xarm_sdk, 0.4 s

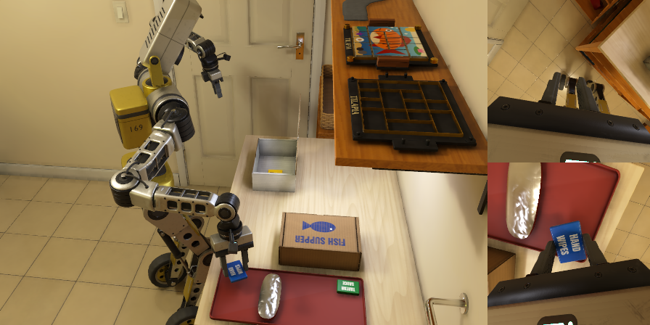R 73 -637 60, 0 -17 -98, -100 3 0, 49. L 329 215 180, 18 0 -98, 1 -100 0, 30. Base. Camera -207 -1488 1060, 29 77 -57, 93 -37 -4
right.set_servo_cartesian([73.1, -637.2, 60.3, -179.8, -10.0, -91.9])
right.set_gripper_position(382)
left.set_servo_cartesian([328.8, 215.5, 179.7, -179.9, -10.2, 0.5])
left.set_gripper_position(234)
base.move(0.0, 0.0, 0.0)

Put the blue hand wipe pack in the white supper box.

right.set_servo_cartesian([135.0, -550.8, 82.8, -180.1, -9.5, -96.1])
right.set_gripper_position(366)
left.set_servo_cartesian([329.0, 215.2, 179.7, -179.9, -10.2, 0.5])
